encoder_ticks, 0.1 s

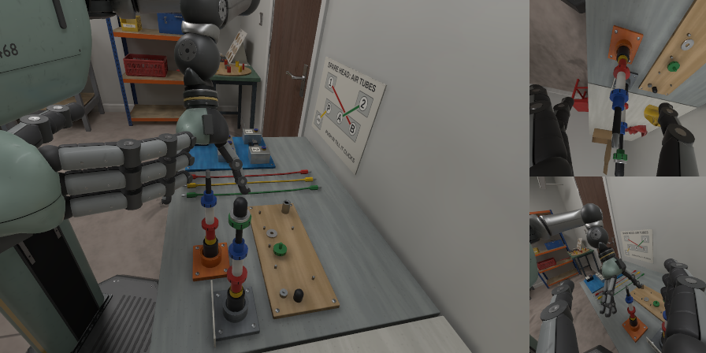R joints -17 40 40 138 -67 36 157, 368 -189 372, 30 95 -7, 94 -30 -12, 126, tips 0 -75 145, 23 74 147, 0 74 147, -23 74 147. L joints 95 26 -97 126 -60 -13 35, 417 -52 206, 17 -42 -89, 89 46 -5, 126, tips 0 72 146, 23 -100 132, 0 -73 147, -23 -102 129. Torso joints 776. Base. Camera 531 -424 503, -3 83 -56, 99 9 9
1854,2503,2507,3623,1286,2459,3838,126,0,-75,145,23,74,147,0,74,147,-23,74,147,3132,2343,946,3480,1366,1904,2448,126,0,72,146,23,-100,132,0,-73,147,-23,-102,129,776,0,0,2048

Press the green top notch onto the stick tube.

1854,2503,2507,3622,1286,2459,3838,126,0,-75,145,23,74,147,0,74,147,-23,74,147,3132,2343,946,3480,1366,1905,2448,126,0,75,145,23,-103,128,0,-74,147,-23,-102,129,776,0,0,2048
